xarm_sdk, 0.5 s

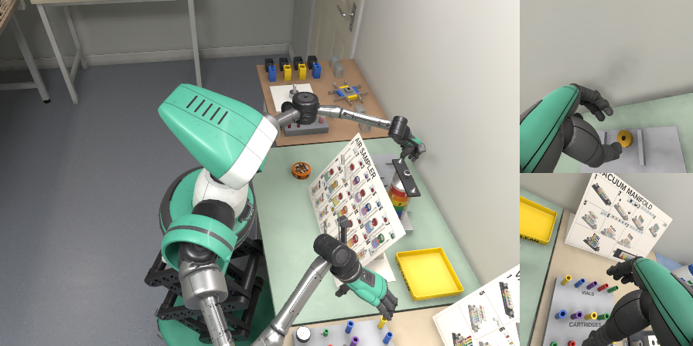R 475 -214 248, 0 0 -100, 100 0 0, 96, tips 15 -12 123, 21 106 124, 4 106 125, -13 107 122, -28 104 102. L 615 501 79, -1 0 -100, -69 -73 1, 41, tips 15 -19 125, 24 -75 125, 6 -75 125, -10 -40 66, -21 -39 60. Base. Camera 336 -745 1188, -16 67 -72, 97 25 2
right.set_servo_cartesian([475.1, -213.6, 247.7, -179.8, 0.0, 89.9])
right.set_gripper_position(850)
right.move_thumb(14.9, -12.0, 123.1)
right.move_index(21.1, 105.6, 124.2)
right.move_middle(3.9, 106.3, 125.3)
right.move_ring(-12.5, 106.7, 121.6)
right.move_little(-28.1, 104.4, 102.2)
left.set_servo_cartesian([614.6, 500.6, 79.0, 179.7, 0.1, -43.2])
left.set_gripper_position(361)
left.move_thumb(15.0, -19.0, 124.6)
left.move_index(24.0, -74.8, 125.5)
left.move_middle(5.9, -74.8, 125.3)
left.move_ring(-9.6, -40.2, 65.9)
left.move_little(-20.8, -38.8, 59.7)
base.move(0.0, 0.0, 0.0)

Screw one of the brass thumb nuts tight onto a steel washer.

right.set_servo_cartesian([474.9, -213.8, 247.8, -179.8, 0.0, 89.9])
left.set_servo_cartesian([613.3, 500.7, 63.7, 179.8, 0.1, -43.2])
left.set_gripper_position(360)
left.move_index(24.0, -74.5, 124.8)
left.move_middle(5.9, -75.1, 125.5)
left.move_little(-20.5, -38.8, 59.8)
